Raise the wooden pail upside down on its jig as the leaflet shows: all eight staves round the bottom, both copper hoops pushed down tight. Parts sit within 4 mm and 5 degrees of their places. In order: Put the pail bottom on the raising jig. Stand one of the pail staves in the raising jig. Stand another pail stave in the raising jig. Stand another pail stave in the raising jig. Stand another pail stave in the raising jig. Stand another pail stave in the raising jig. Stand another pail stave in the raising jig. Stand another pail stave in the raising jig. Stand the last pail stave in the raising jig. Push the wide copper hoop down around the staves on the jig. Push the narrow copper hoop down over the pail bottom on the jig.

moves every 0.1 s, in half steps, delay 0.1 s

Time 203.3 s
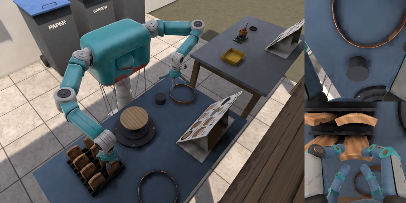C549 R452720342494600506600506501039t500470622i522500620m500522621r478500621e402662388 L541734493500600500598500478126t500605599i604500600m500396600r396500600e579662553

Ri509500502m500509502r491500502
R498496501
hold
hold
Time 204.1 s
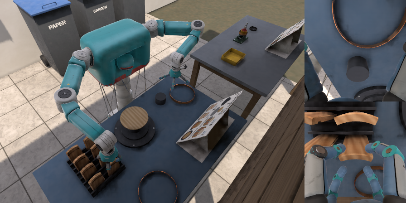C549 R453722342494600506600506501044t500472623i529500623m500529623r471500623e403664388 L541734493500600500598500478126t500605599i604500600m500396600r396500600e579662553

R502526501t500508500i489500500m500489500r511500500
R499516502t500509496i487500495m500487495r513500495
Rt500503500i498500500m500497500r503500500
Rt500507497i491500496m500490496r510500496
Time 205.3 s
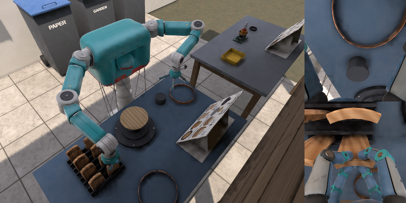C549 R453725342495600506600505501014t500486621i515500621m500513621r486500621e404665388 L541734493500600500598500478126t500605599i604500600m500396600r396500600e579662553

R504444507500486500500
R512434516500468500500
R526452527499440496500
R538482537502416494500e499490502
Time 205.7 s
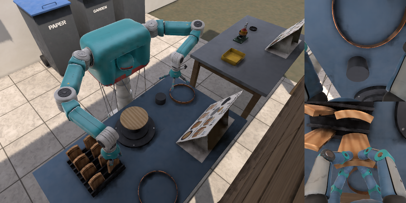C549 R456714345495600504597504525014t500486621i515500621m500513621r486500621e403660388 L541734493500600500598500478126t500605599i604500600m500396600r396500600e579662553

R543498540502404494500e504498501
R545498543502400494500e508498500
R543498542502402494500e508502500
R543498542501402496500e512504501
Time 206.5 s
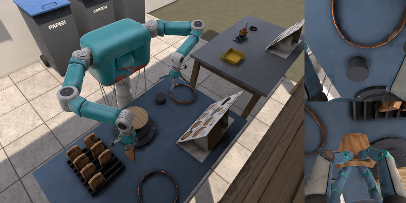C549 R475714362500600497485503599014t500486621i515500621m500513621r486500621e408660388 L541734493500600500598500478126t500605599i604500600m500396600r396500600e579662553

R543498542496402501500e522500504
R545498543496402501500
R543500550496402501500
R542504561498404501500
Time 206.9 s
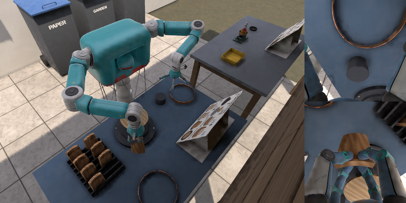C549 R485715372503600495422506563014t500486621i515500621m500513621r486500621e413661389 L541734493500600500598500478126t500605599i604500600m500396600r396500600e579662553

R536510569499414504500
R530514576499428502500m501476483
R523516576501446502500m501476483
R517514569503462503500m501476483e519506505
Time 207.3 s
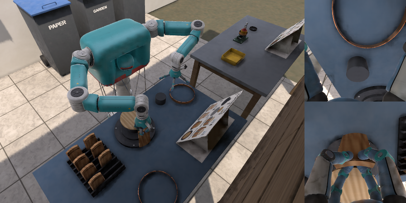C549 R492718387504600495401504513014t500486621i515500621m500513621r486500621e418663390 L541734493500600500598500478126t500605599i604500600m500396600r396500600e579662553

R511510554504474501500m501476483e514500504
R507506537502484501500m502476483
R503502521502492501500m502476483
R500500508m502476483
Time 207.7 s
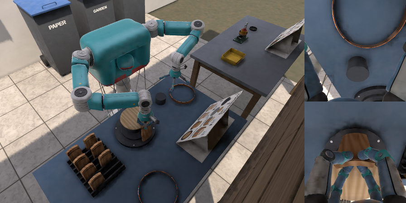C549 R494720396503600498400503499014t500486621i515500621m500513621r486500621e421663391 L541734493500600500598500478126t500605599i604500600m500396600r396500600e579662553

Rm502476483
Rm502476483
Rm502476483
R493506502501502504500m502476483
R488516505500506506500m502476483
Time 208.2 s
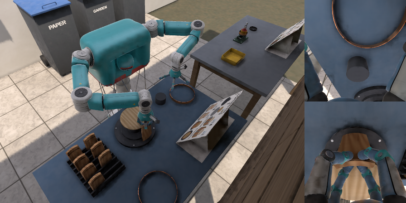C549 R494721396503600498400503499014t500486621i515500621m500513621r486500621e421664391 L541734493500600500598500478126t500605599i604500600m500396600r396500600e579662553

R488516507t500517489i472499479m502476482
R490508506m502476482
R493502504i472499479m502476483
R495500505m502476483
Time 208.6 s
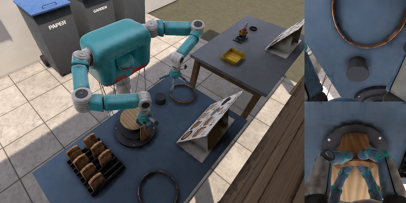C549 R492724397500600498400500501014t500486621i515500621m500513621r486500621e420665391 L541734493500600500598500478126t500605599i604500600m500396600r396500600e579662553

R497500505499500498500m502476483
R494500507497500497500m502476483
R494500507497500497500i472499479m502476483r526499481
R494500507497500497500t501517490i471499479m502476483r526499480
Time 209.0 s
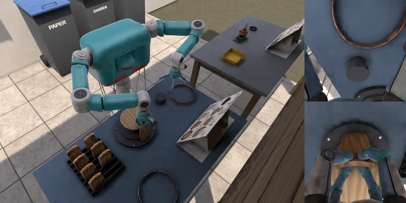C549 R491724398502600497400502501014t500486621i515500621m500513621r486500621e419665390 L541734493500600500598500478126t500605599i604500600m500396600r396500600e579662553

Ri471499479m502476483r526499480
Ri471499479m502476483r526499481
Ri471499479m502476483r526499481
Ri471499479m503476483r526499481
Rt500513493i477499486m502481488r521499487
Rt500505498i492500496m501493497r508500496
Rt500499500i501500500m500501500r499500500
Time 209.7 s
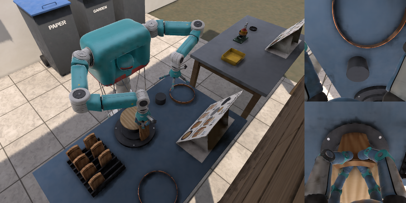C549 R490724398503600495400503502014t500485621i516500621m500513621r486500621e418665390 L541734493500600500598500478126t500605599i604500600m500396600r396500600e579662553

Rt500498500i502500500m500502500r498500500
Rt500497500i503500500m500503500r497500500
Rt500496500i504500500m500504500r496500500
Rt500486501i513500501m500516501r485500501
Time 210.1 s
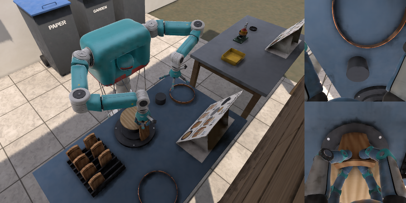C549 R490725398503600496400503501021t500482621i519500621m500516621r483500621e418665390 L541734493500600500598500478126t500605599i604500600m500396600r396500600e579662553

Rt500484502i515500502m500517502r482500502
Rt500489502i510500502m500513502r487500502
Rt500496501r494500501
R499494502
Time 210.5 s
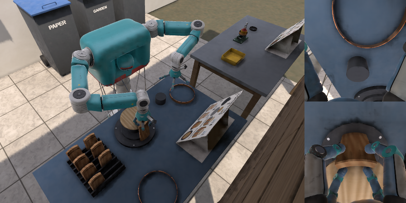C549 R490725398503600496400503501050t500468623i531500623m500531623r468500623e418665390 L541734493500600500598500478126t500605599i604500600m500396600r396500600e579662553

R499480502
R498464499501502498500
R490448491501520498500
R477440484502542499500
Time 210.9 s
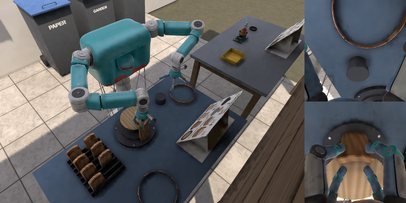C549 R490718397503600496400504507050t500468623i531500623m500531623r468500623e417662390 L541734493500600500598500478126t500605599i604500600m500396600r396500600e579662553

R464460470504570499500
R452484461504592499500e458488493
R447496457504604501500e452492494
R447498457504606501500e452492496
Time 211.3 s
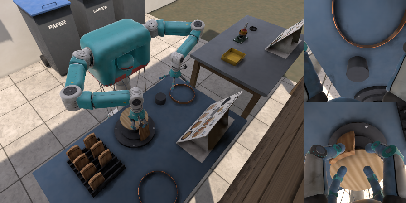C549 R481713389501600498424502565050t500468623i531500623m500532623r468500623e408659389 L541734493500600500598500478126t500605599i604500600m500396600r396500600e579662553

R448498455502606501500
R448496455501604502500
R448496455501604502500
R449498458501604502500
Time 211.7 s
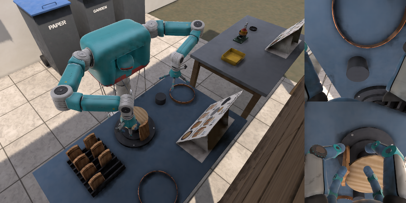C549 R469713380499600500493500600050t500468623i531500623m500532623r468500623e398658388 L541734493500600500598500478126t500605599i604500600m500396600r396500600e579662553

R449498458499606504500e467490502
R448498455498606506500e470486503
R448496455498606506500
R447498457498604506500
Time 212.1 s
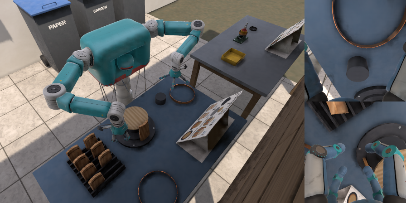C549 R458713370497600503566500575050t500468623i531500623m500532623r468500623e391656389 L541734493500600500598500478126t500605599i604500600m500396600r396500600e579662553

R446498455498604508500
R446500455498602508500
R442512454498580506500
R442524454497554505500
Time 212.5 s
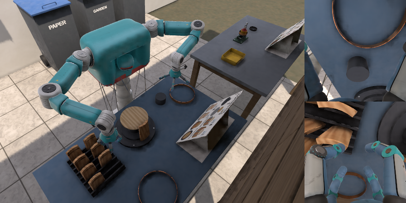C549 R447715360495600506599505514050t500468623i531500623m500532623r468500623e385657389 L541734493500600500598500478126t500605599i604500600m500396600r396500600e579662553

R454526463497528503500e485502502
R473518478
R488506491
hold
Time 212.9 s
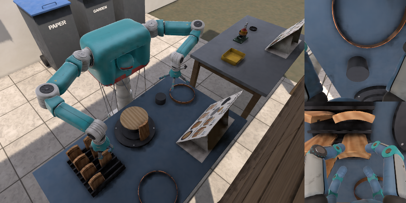C549 R440719354494600506600506501050t500468623i531500623m500532623r468500623e383657390 L541734493500600500598500478126t500605599i604500600m500396600r396500600e579662553

hold
hold
R502512501t500505500i496500500m500496500r504500500
R502526501501502498500t500512500i488500500m500488500r511500500
R502530501t500512500i488500500r511500500
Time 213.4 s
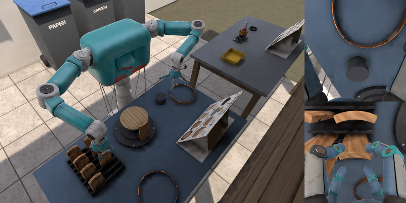C549 R440722354494600506600506501046t500470623i530500623m500530623r470500623e383659389 L541734493500600500598500478126t500605599i604500600m500396600r396500600e579662553

R499526502t500504500i494500500m500494500r506500500
R499514502t500508497i489500496m500489496r511500496
Rt500503500i497500500m500497500r503500500
Rt500507498i491500497m500491497r508500497
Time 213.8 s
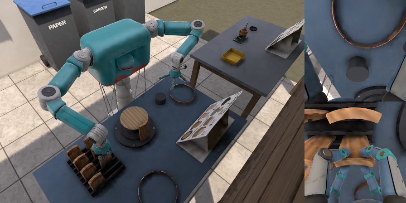C549 R441726354495600506600505501024t500481622i518500622m500519622r481500622e384660389 L541734493500600500598500478126t500605599i604500600m500396600r396500600e579662553

Rt500512493i482500490m500482490r517500491
R498498501t500520487i472500480m500472481r527500482
Ri473500480r525500483
Ri473500481
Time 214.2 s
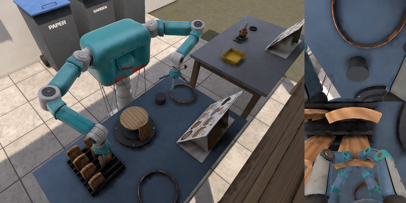C549 R440727354495600506600505501014t500486620i515500621m500514620r486500620e384660389 L541734493500600500598500478126t500605599i604500600m500396600r396500600e579662553

R499496502
R499492502t500516490
R499480502
R499462502
R503436505499506502500
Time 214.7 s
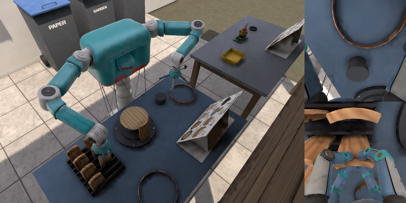C549 R440724354495600506600505501014t500486620i515500621m500514620r486500620e383659389 L541734493500600500598500478126t500605599i604500600m500396600r396500600e579662553

R510412511498516501500
R523394523498534499500
R535386532500552500500e517454505
R547384541500564500500
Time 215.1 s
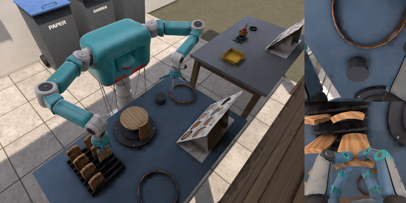C549 R445702358496600506597506477014t500486620i515500621m500514620r486500620e385651390 L541734493500600500598500478126t500605599i604500600m500396600r396500600e579662553

R555392550498570499500
R570418564498578501500
R584446576498586501500
R594472584496588501500e559476503
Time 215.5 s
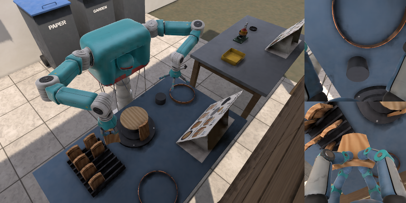C549 R457685369498600507575506434014t500486620i515500621m500514620r486500620e394644391 L541734493500600500598500478126t500605599i604500600m500396600r396500600e579662553

R597488587496586499500e561478506
R597496589497586497500e568482508
R597496587497586497500e574486511
R595496587499584498500i472500480m501475483e580482517
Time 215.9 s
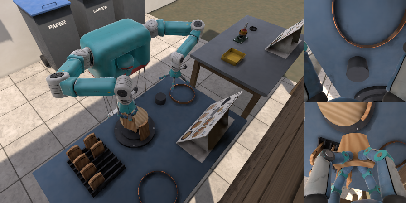C549 R479683388502600505520504402014t500486620i515500621m500514620r486500620e409639393 L541734493500600500598500478126t500605599i604500600m500396600r396500600e579662553

R597498587499586498500e585482524
R595502589499586496500e585484531
R589510585500582494500e582488534
R563546566501568496500
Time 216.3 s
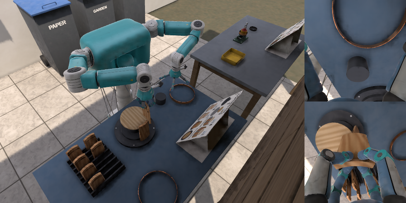C549 R500684407506600502459505409014t500486620i515500621m500514621r486500620e427636399 L541734493500600500598500478126t500605599i604500600m500396600r396500600e579662553

R533584542501550496500
R503610519501530498500m501475483
R486610505501514498500m501475483
R479598503499506502500t500516491m501475483e496544484
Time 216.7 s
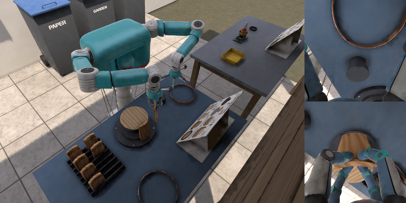C549 R506703414508600501432506427014t500486620i515500621m500514621r486500620e431645398 L541734493500600500598500478126t500605599i604500600m500396600r396500600e579662553

R479578503499502504500m501475483e500530492
R483556502500500506500m501475482
R487534501i472500479m501475482
R492516500499500502500m502475482
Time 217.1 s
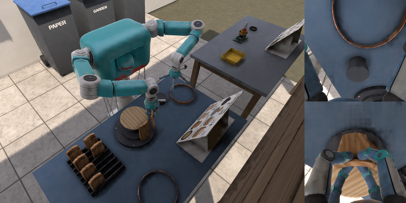C549 R502719414504600501430504428014t500486621i515500621m500514621r486500620e432650397 L541734493500600500598500478126t500605599i604500600m500396600r396500600e579662553

Rm502475482
Rm502475482
Rm502475482
R498498501m502475482
R492506500497504503500m502475482
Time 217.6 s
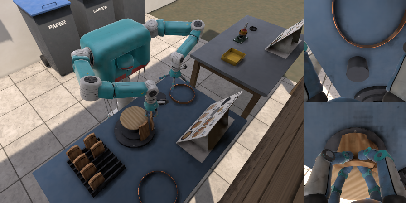C549 R501721414504600501430503428014t500486621i515500621m500514621r486500620e432650396 L541734493500600500598500478126t500605599i604500600m500396600r396500600e579662553

R485514500496506507500m502475482
R487514501m502475482
R489508501m502475482
R491504502m502475482
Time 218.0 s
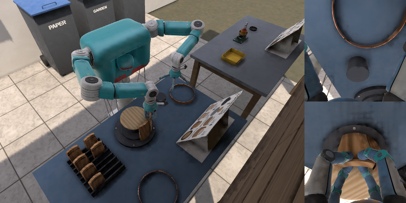C549 R499724414500600499429500430014t500486621i515500621m500514621r486500620e432651396 L541734493500600500598500478126t500605599i604500600m500396600r396500600e579662553

R493502502m502475482
R494498500499500498500m502475482
R492498500499500496500m502475482
R491498502502500494500m502475482
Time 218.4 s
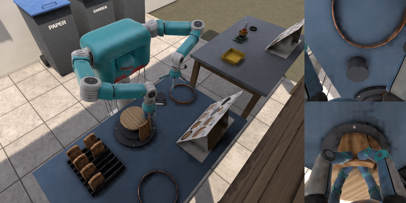C549 R498725414502600498429500430014t500486621i515500621m500514621r486500620e430651396 L541734493500600500598500478126t500605599i604500600m500396600r396500600e579662553

R493498502501500496500m502475482
R496498501m502475482
Rt501515491m502475482
Rm502475482
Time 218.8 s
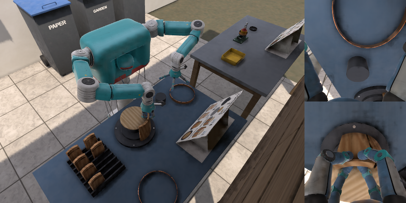C549 R497725414504600499429502430014t500486621i515500621m500514621r486500620e429651395 L541734493500600500598500478126t500605599i604500600m500396600r396500600e579662553

Rm502475482
Rt500512493i477500485m502480487r519500488
Rt500504498i492500496m501493496r507500497
Rt500499500i501500500m500501500r499500500
Rt500498500i502500500m500502500r498500500
Rt500497500i503500500m500503500r497500500
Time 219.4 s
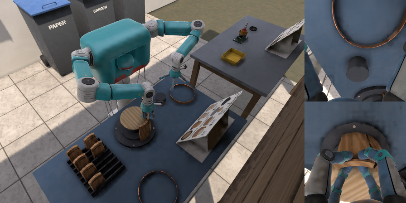C549 R497725414504600499429502430018t500484621i517500621m500515621r484500620e428651395 L541734493500600500598500478126t500605599i604500600m500396600r396500600e579662553

Rt500496500i504500500m500504500r496500500
Rt500486501i514500501m500515501r485500502
R499498502501500498500t500485502i514500502m500516502r482500503
Rt500489502i511500502m500512502r487500503
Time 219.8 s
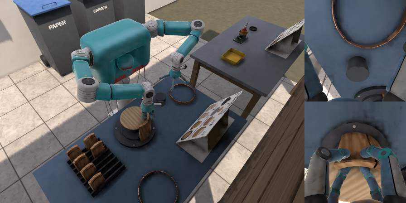C549 R497725414504600499429502430040t500473622i527500622m500526622r474500622e428652395 L541734493500600500598500478126t500605599i604500600m500396600r396500600e579662553

Ri505500501r495500501
R498494501
R498478501
R496462499500496500500
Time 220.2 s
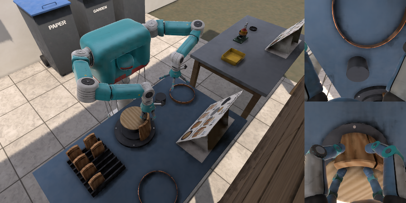C549 R497723414505600499429503430050t500468623i531500623m500531623r468500623e428651395 L541734493500600500598500478126t500605599i604500600m500396600r396500600e579662553

R479448486499478502500
R458444470499454504500
R432460453501424504500
R410484439502400507500e412498479
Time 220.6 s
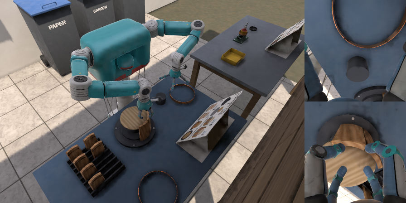C549 R488714408503600500456501410050t500468623i531500623m500531623r468500623e418647392 L541734493500600500598500478126t500605599i604500600m500396600r396500600e579662553

R401496435502390507500e405502483
R403500437503392505500e406504490
R407498438505394503500e410506495
R407496436505392503500e415506501
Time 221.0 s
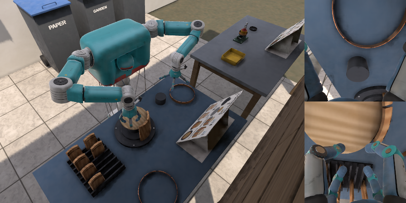C549 R468714394500600502534502406050t500468623i531500623m500531623r468500623e397647390 L541733493500600500598500478126t500605599i604500600m500396600r396500600e579662553

R409498437505394503500e424506505
R410498439508396502500e427504510
R408498441508398502500
R405500438508398500500
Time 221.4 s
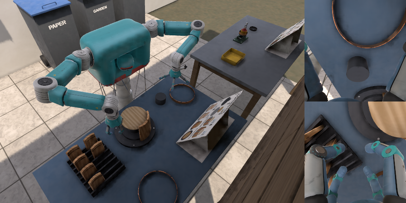C549 R445714378496600505594506465050t500468623i531500623m500531623r468500623e380648392 L541734493500600500598500478126t500605599i604500600m500396600r396500600e579662553

R410508439508414500500
R419520446506444502500
R437524457502472501500
R456520472500488500500
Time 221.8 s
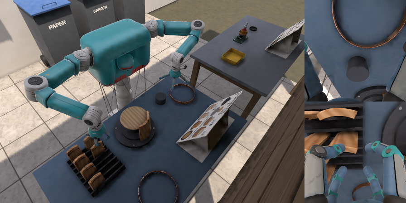C549 R431717368494600506600506500050t500468623i531500623m500531623r468500623e370650395 L541734493500600500598500478126t500605599i604500600m500396600r396500600e579662553

R473512485
hold
R498500499
hold
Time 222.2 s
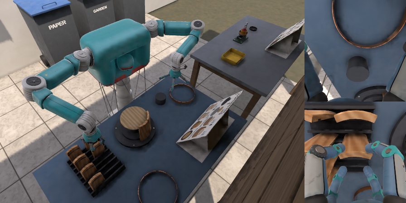C549 R428719366494600506600506502050t500468623i531500623m500531623r468500623e368651395 L541734493500600500598500478126t500605599i604500600m500396600r396500600e579662553

hold
R499512502500502500500t500509500i491500500m500492500r508500500
R501526502501502498500t500512500i488500500m500488500r512500500
R499530502t500512500i488500500m500488500r512500500
R499526502t500504498i494500498m500494498r505500498
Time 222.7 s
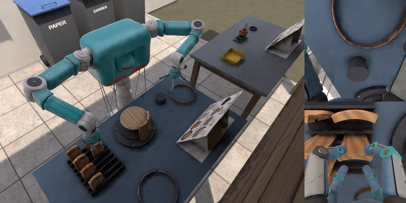C549 R428723366495600506600505501034t500477623i524500624m500524623r475500623e369652395 L541734493500600500598500478126t500605599i604500600m500396600r396500600e579662553

R499516502t500511495i483500493m500484493r516500493
Rt500503499i496500499m500496499r504500499
Rt500510496i486500494m500486494r514500494
Rt500516492i477500486m500477487r521500488
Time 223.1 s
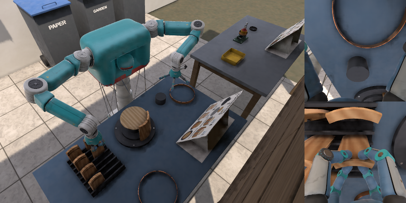C549 R428727366495600506600505501019t500484621i516500622m500516621r484500621e369653394 L541734493500600500598500478126t500605599i604500600m500396600r396500600e579662553

Rt500519488i472500480m500472481r526500482
Rt500518489i472500480
Rr525500483
R498494501i471500479
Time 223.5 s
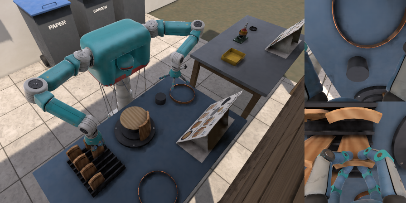C549 R428727366495600506600505501014t500486621i515500621m500514621r486500620e369653394 L541734493500600500598500478126t500605599i604500600m500396600r396500600e579662553

R498492501
R499480502
R501466502500498500500e499482504
R507446504498488499500
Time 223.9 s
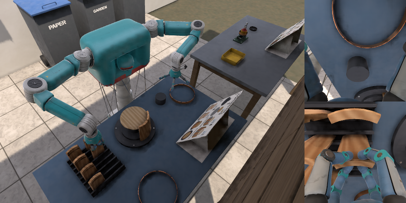C549 R428723366495600506600505501014t500486621i515500621m500514621r486500620e369652395 L541734493500600500598500478126t500605599i604500600m500396600r396500600e579662553

R515434506498472499500
R533452509501442498500
R546480512501416496500
R555496512499406496500
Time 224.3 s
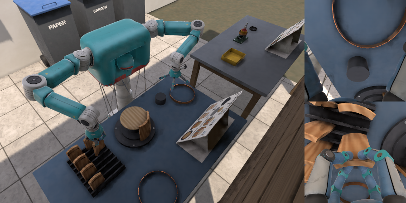C549 R434714368495600503591503541014t500486621i515500621m500514621r486500620e372650394 L541734493500600500598500478126t500605599i604500600m500396600r396500600e579662553

R554500514499406498500
R554500516499404498500e538504487
R554498514499404498500e538500489
R554498514498404499500
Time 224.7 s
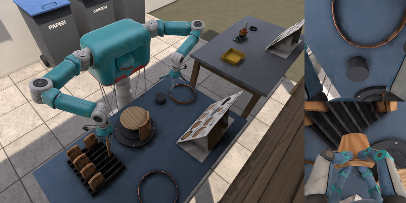C549 R447714371497600498542503591014t500486621i515500621m500514621r486500620e380651391 L541734493500600500598500478126t500605599i604500600m500396600r396500600e579662553

R554500516498404501500
R557502519499404502500
R560502524499406502500m501474481
R563508535499414502500m501474481e553506493
